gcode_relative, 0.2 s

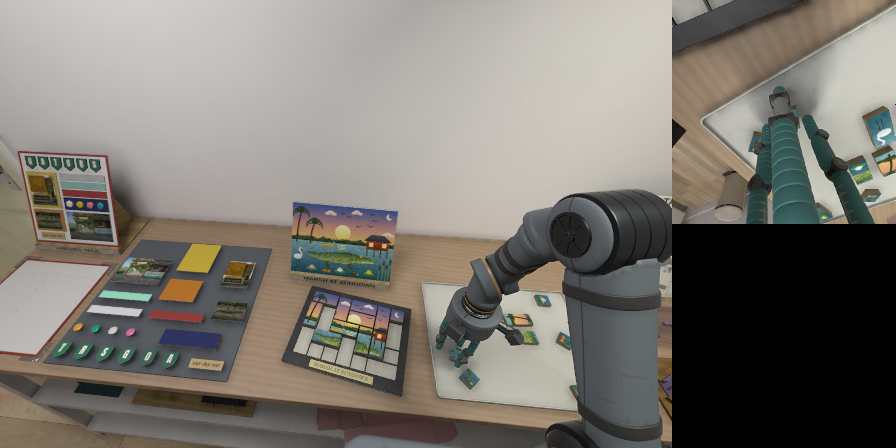R 401 -76 30, -1 0 -100, 97 25 -1, 49. Base. Camera 23 178 776, 73 8 -67, 11 -99 0

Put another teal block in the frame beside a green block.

G91 G1 X0.8 Y-0.1 Z-1.8
